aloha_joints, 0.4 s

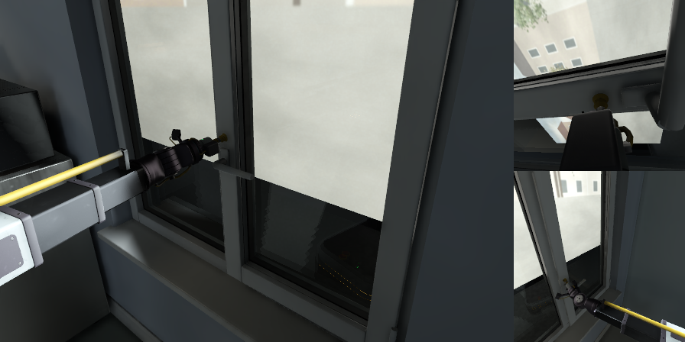R joints 6 88 121 110 69 23 21, 927 -158 1175, 89 -45 10, 9 -4 -99, 40. Torso joints 684. Camera 49 -619 1528, 84 35 -42, 38 -93 -2
[0.102, 1.531, 0.121, 0.110, 1.196, 0.393, 0.366, 1.00, 0.684]

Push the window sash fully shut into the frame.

[0.106, 1.531, 0.128, 0.117, 1.193, 0.389, 0.368, 1.00, 0.684]
